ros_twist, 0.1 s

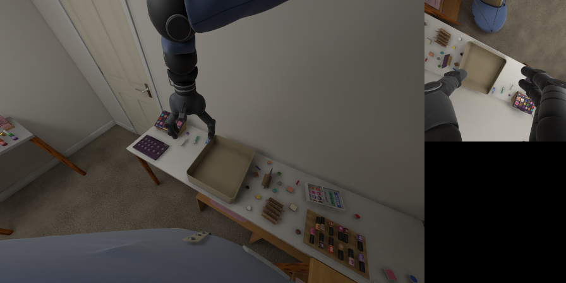R 457 218 578, 0 1 -100, -22 98 1, 112, tips 0 -71 177, 15 64 178, -15 64 178. Base. Camera 131 23 967, 61 21 -76, 33 -95 0

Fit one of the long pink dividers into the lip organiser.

twist: {linear: {x: 0.022, y: -0.235, z: -0.058}, angular: {x: -0.01, y: -0.02, z: 0.49}}
gripper: {position: 0.096}
thumb: {thumb_x: 0.000, thumb_y: 0.025, thumb_z: 0.000}
index: {index_x: 0.000, index_y: -0.040, index_z: 0.000}
middle: {middle_x: 0.000, middle_y: -0.040, middle_z: 0.000}
cmd_vel: {linear: {x: 0.000, y: 0.000}, angular: {z: 0.00}}
